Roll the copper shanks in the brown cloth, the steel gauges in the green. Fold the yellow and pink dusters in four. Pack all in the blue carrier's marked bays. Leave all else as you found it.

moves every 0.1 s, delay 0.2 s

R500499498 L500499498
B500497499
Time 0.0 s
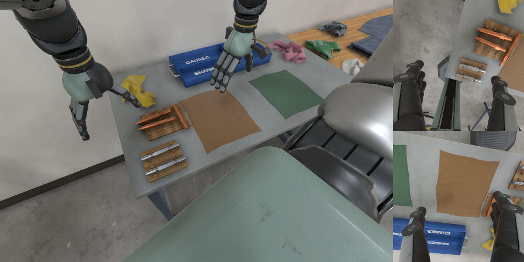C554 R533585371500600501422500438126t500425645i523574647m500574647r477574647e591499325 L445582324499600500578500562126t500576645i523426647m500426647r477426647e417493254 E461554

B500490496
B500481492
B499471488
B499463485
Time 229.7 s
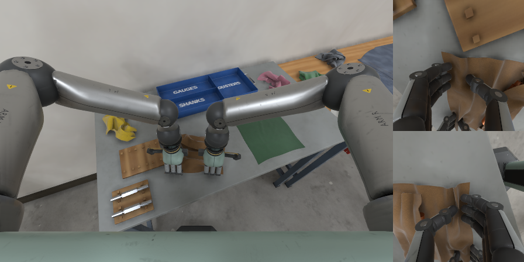C555 R518665324500600500490500400006t500489643i523513645m500513645r477511645e582559321 L481664325501600499509501600026t500523645i523479647m500479647r477478647e417555320 E500554

Ri500505501m500505501r500507501 Lt500484494m500509497r500509497
Rt500492501i500506501m500506501r500507501 L500501499t500490497r500506499
R501502498t500493501m500506501r500506501 L500501499t500498500i500502500m500502500r500502500
Rt500494502i500505501r500505502 L500501499t500503502i500500501m500500501r500500501
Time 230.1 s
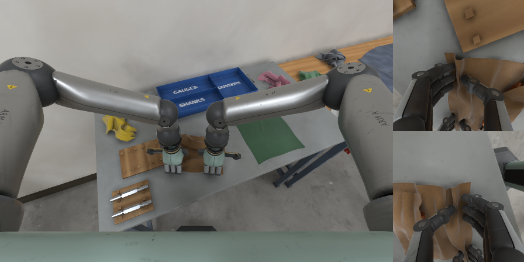C555 R518664323500600500490500400013t500484644i523515646m500515646r477515645e582559320 L480664325500600499509501600007t500511641i523486644m500487644r477486644e418555320 E500554

Rt500495502i500504501m500504501r500504502 L500502499t500505503i500499502m500499502r500498502
Rt500500501i500501501m500501501r500502501 Lt500505503i500498502m500498502
Rt500505499i500497500m500497500r500499500 Lt500504503
Rt500509497i500495499m500495499r500496499 Lt500503502
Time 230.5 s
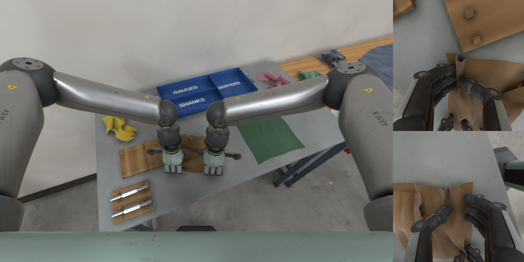C555 R518664323500600500490500400022t500479645i523519646m500519646r477519646e582559320 L480664325500600499509501600003t500510641i523488644m500489644r477488644e418555320 E500554

Rt500510497i500494499m500494499r500495499
Rt500512495i500493498m500493498r500493498 Lt500504501m500498501r500498501
Rt500511495i500493498m500493498r500494498 L500502499t500504502i500498502m500497502
Rt500511495i500493498m500493498r500493498 Lt500505503r500498502
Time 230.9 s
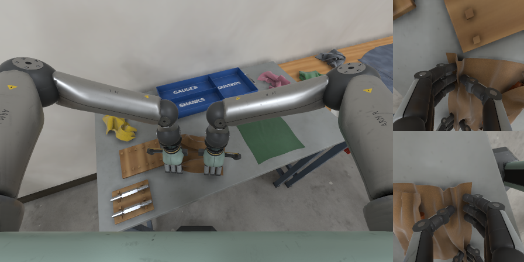C555 R518665323500600500490500400012t500486643i523516646m500515646r477516645e582559320 L480664325500600499509501600005t500512643i523488645m500489645r477488645e418555320 E500554

Rt500506498 Lt500505503i500497502m500496502r500498502
R500501499t500503500i500498500m500497500r500498501 Lt500505502
R500502499t500501501i500500501r500501501 Lt500505502m500496501r500498501
Rt500499502i500502502m500498501r500502502 L500503498t500505502i500497501
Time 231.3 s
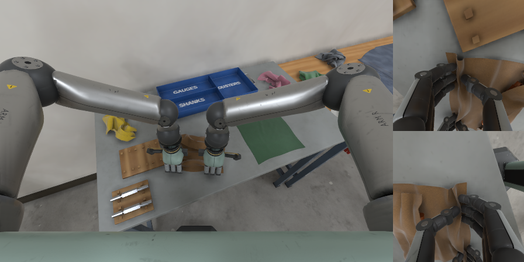C555 R518665323500600500490500400000t500494640i523508644m500511644r477508643e582559320 L480664325500600499509501600008t500513644i523487646m500488646r477487646e417555320 E500554

Ri500501501 Lt500502502i500499501m500500501r500500501
Rt500501500m500497500r500501501 Lt500498500i500501500m500501500r500501500
Rt500501500 L500502499t500494498i500503499m500504499r500504499
Rt500499501i500501501m500499500 Lt500490496i500505498m500506498r500506498
Rt500500501m500498500 Li500505498
Rt500504498i500498499m500496499r500499500 L500502499t500489495i500506498m500506498r500506498
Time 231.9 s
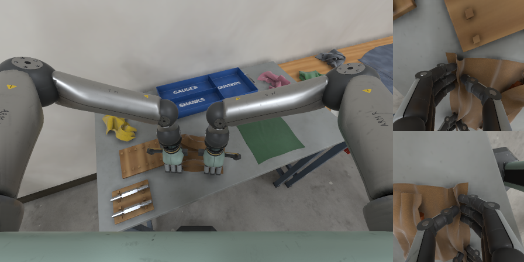C555 R518665323500600500490500400000t500493642i523508645m500510645r477508644e582559320 L481664325501600499509501600006t500512644i523488646m500488646r477489646e417555320 E500554

R500502499t500508497i500496499m500494499r500497500
L500502499t500493497
Li500501500m500505499
Rt500506497 Lt500495498i500500501
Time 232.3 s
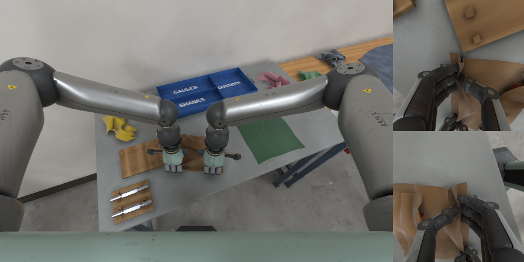C555 R518665323500600500490500400000t500493642i523506644m500510645r477506644e582559320 L481664325500600499509501600000t500507642i523494644m500490645r477495644e418555320 E500554

Rt500508497i500499500m500493499r500498500 L500503499t500493497i500501500
Rt500517491i500494498m500488496r500494497 Lt500484492i500506498m500511497r500506498
Rt500524484i500490495m500483493r500489494 L500502499t500476485i500511495m500516494r500511495
R500502499t500525484i500490495m500482493r500490495 Lt500476484
Lt500476484m500518493
Ri500497499r500495498 Lr500505497
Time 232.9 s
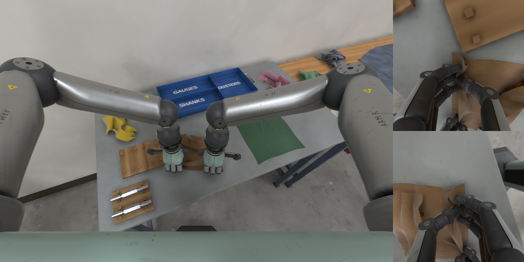C555 R518665323500600500490500400000t500495642i523500642m500511645r477500642e582559320 L481664325500600499509501600000t500505642i523499642m500489645r477500643e418555320 E500554

hold
hold
R501498500 L499498499r500505498
R502493500499500500500 L498494500
R502489502m500480492 L498489501t500478485i500501500
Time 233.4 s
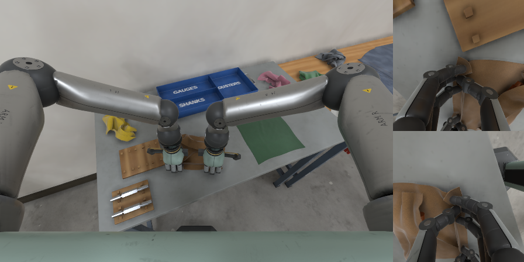C555 R518665323500600500490500400000t500495642i523494639m500511645r477498641e582559320 L481664325501600499509501600000t500504642i523505640m500488645r477502641e418555320 E500554

R502486503i500499500m500479492r500495497 L499486502500500501500m500521492
R502487503 L499486504i500501500
R502489504r500494497 L499488506i500501500m500522492r500506497
R502490505 L499489507500500500500t500481487m500523491
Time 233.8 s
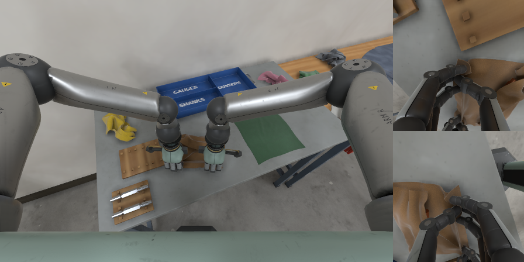C555 R518661324500600499490499400000t500496642i523493639m500512646r477499642e583556320 L481660325500600499510501600000t500501640i523506640m500487646r477502642e417553319 E500554

R502491506 L499489508i500501500
R502492507 L499490509i500501500
R502492507 L500490510
R502492507 L500491509i500501500m500524490
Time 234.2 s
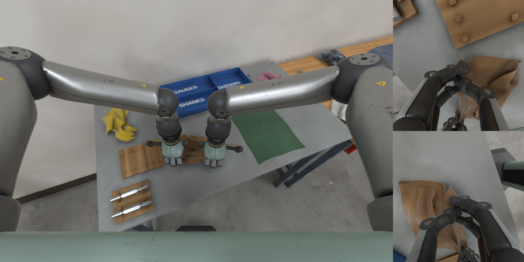C555 R519657327500600499490499400000t500497642i523493639m500512647r477499642e584554320 L481655328500600499510501599000t500498639i523506640m500486648r477502642e417550319 E500554

R502493507 L500491509r500507497
R502494507 L500491510
R502494507 L500491510t500482488
R503494507 L500492511r500508496
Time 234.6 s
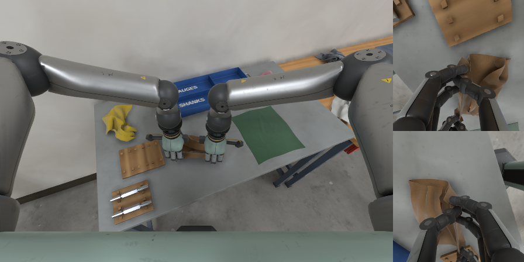C555 R519653330500600499490499400000t500497642i523493639m500512647r477499642e584551320 L481652332500600499510501600000t500498639i523507640m500486648r477502642e417547319 E500554

R503494508 L500493511
R502495508 L500494511i500501499m500525489
R502496508 L500495512
R502497510 L500495513
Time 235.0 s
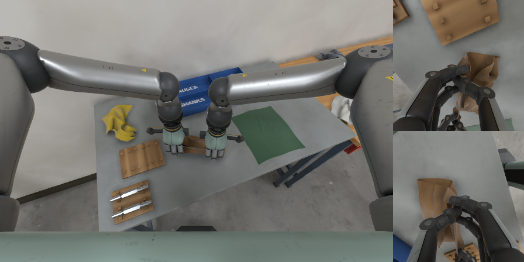C555 R519651334500600499490499400000t500497642i523493639m500512647r477499642e584550320 L482649337500600498510501599000t500498639i523507640m500486648r477502643e418546320 E500554

R502497511 L500496515i500501500
R503496511 L500497516
R503497511t500523484 L500497514
R502498508 L500497511t500482487
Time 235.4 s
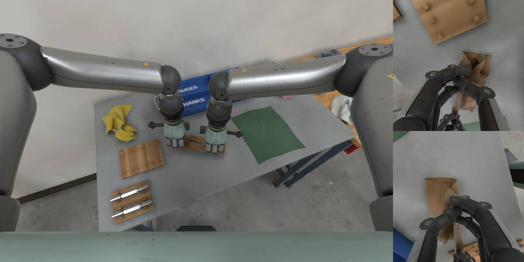C555 R520650338500600499490499400000t500497642i523493639m500512647r477499642e584549320 L482647343500600498510501599000t500498639i523508639m500486648r477502643e420545320 E500554

R501498505 L499498508
R501498502t500523485 L498498504
hold
Rm500478491
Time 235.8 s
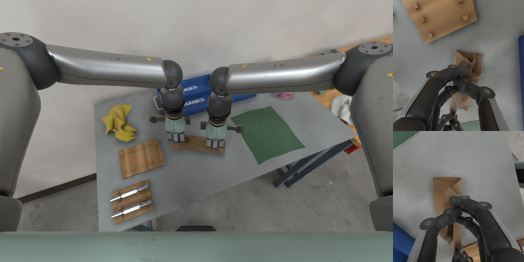C555 R520649342500600499490499400000t500497642i523493639m500512647r477499642e583548320 L483647348500600498510502599000t500498639i523509639m500486648r477502643e422545321 E500554

Rt500523484
Ri500499500m500477491r500493497 L499499500
R502500501 L499499502
R502500503 L499500504
R501500505 L499501507
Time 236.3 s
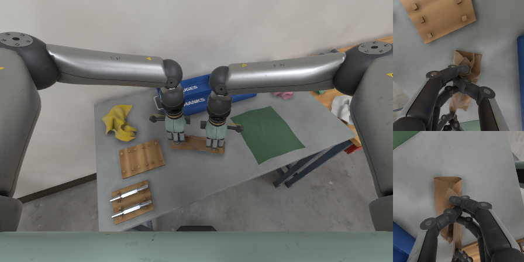C555 R520649342500600499490499400000t500497642i523493639m500513647r477499642e583548320 L483647348500600499510501599000t500498639i523509639m500486648r477502643e423544321 E500554

R501501506 L500501510501500500500
R502501508 L500501512
R502501509 L500501512e509499502
R502502508501500500500 L500502511
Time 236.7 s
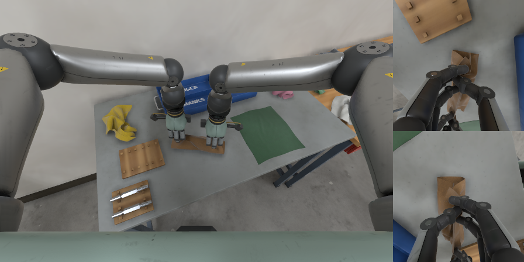C555 R520649345500600499490499400000t500497642i523492639m500513647r477499642e582549320 L483647352500600499510501599000t500498639i523509639m500486648r477502643e424545321 E500554

R502502507 L500502510
R502503507 L500503509
R501503507 L499503509
R501504507 L499505508501499501500
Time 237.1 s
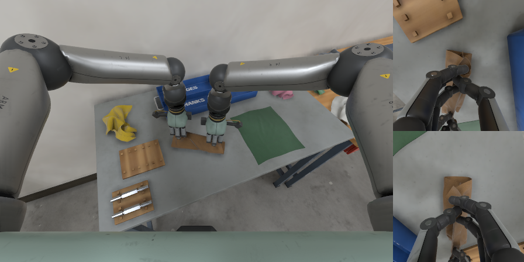C555 R521651349500600499490499400000t500497642i523492639m500513647r477499642e581549321 L484649356500600499510501599000t500498639i523509639m500486648r477502643e427546322 E500554

R501504506 L499506508
R502504507 L499506508
R502504507 L499505508
R502505509 L499506508
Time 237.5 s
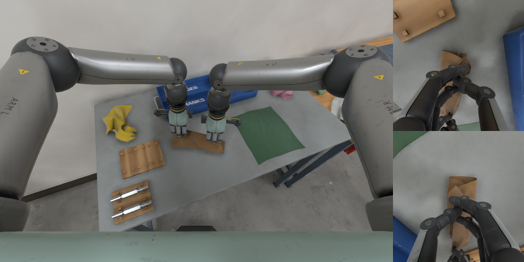C555 R521653352500600499490499400000t500497642i523492639m500513647r477499643e579550321 L484652360500600499510501600000t500498639i523509639m500486648r477502643e430547322 E500554

R502506509 L499507509
R501505507 L499506508
R501504505 L499504505
R501502502 L499502502
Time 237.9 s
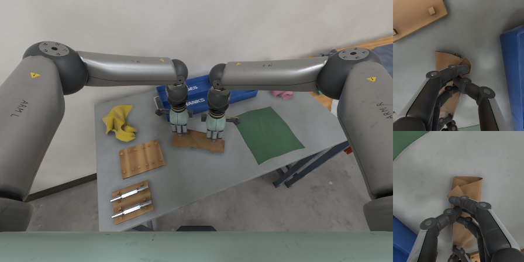C555 R521655357500600499490499400000t500497642i523492639m500513647r477499643e577552321 L485655364499600499510501600000t500498639i523509639m500486648r477502643e433550323 E500554

R501500500
hold
hold
R501500500 L498500501501500500500
R501502501502501500500 L498501503502500500500
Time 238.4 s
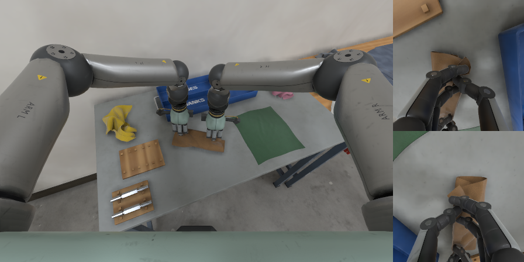C555 R522657358500600500490500400000t500497642i523492639m500513647r477499643e576553321 L485656365499600500510501600000t500498639i523509639m500486648r477502643e435551323 E500554

R501504502503501500500 L499503505503500499500
R501504503504500500500 L499504506504500499500
R501504504504500500500 L498504506504500500500
R501505504504500500500 L499504506504499500500
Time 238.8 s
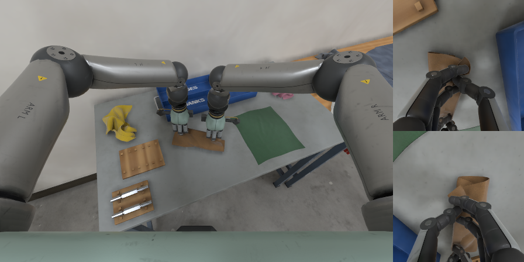C555 R522658359500600502490502401000t500497642i523492639m500513647r477499643e576553321 L485658367501600503510497599000t500498639i523509639m500486648r477502643e434551323 E500554

R502506504505500500500 L499505506505499499500
R502507504506500499500 L499506505506500499500
R501508503505500499500 L499506504505500500500
R501509501503500500500 L499505504504499500500
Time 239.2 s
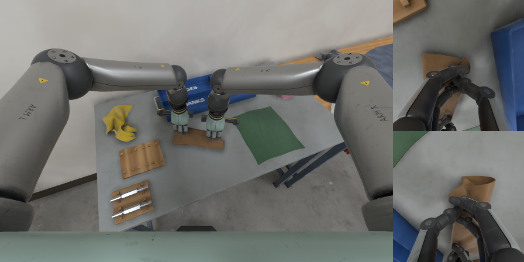C555 R522660362500600509490509401000t500497642i523492639m500513647r477498642e577554321 L485660370501600509510491599000t500498639i523509639m500486648r477502643e434553323 E500554

R502509499502500500500
hold
R502507496
hold
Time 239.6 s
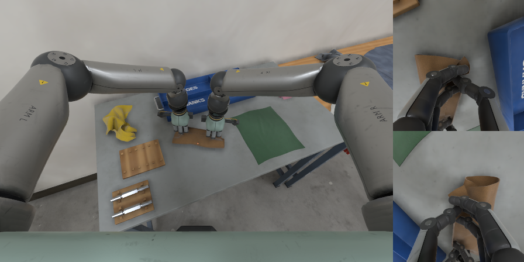C555 R522660364500599514490514401000t500497642i523492639m500512647r477498642e578555321 L485661372502599513510487599000t500498639i523509639m500486648r477502643e433554323 E500554

hold
hold
hold
hold
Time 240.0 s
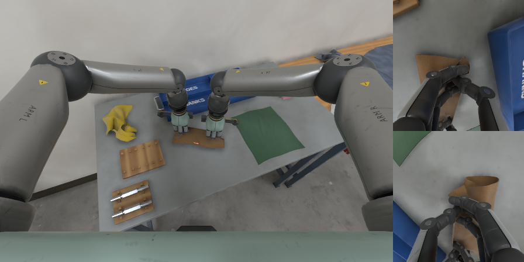C555 R522660364500599514490514401000t500497642i523492639m500512647r477498642e578555322 L485661372502599513510486599000t500498639i523509639m500486648r477502643e433554323 E500554

hold
hold
hold
hold
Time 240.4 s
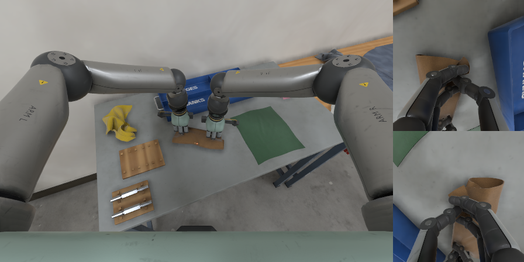C555 R522661364500599514490514401000t500497642i523492639m500512647r477498643e578555321 L485662371502599513510487599000t500498639i523509639m500486648r477502643e433554322 E500554

hold
hold
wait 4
R501502497 L498499500501500500500
R502499497502501499500 L499498500503500500500
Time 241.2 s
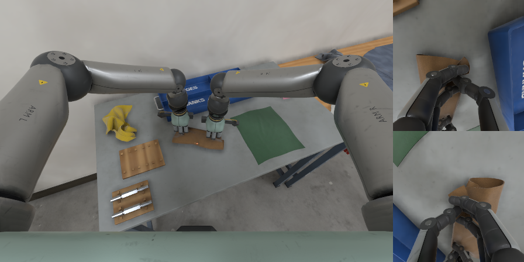C555 R522661364500599514490514401000t500497642i523492639m500512647r477498643e578555321 L485662371502599514510486599000t500498639i523509639m500486648r477502643e433554323 E500554

R502496497504500498500 L499497501504500500500
L499497502
R502498499 Lt500482488
R503499500t500516490i500504502m500482493r500498498 L499498502501499500500t500489493i500496502m500520492r500504498
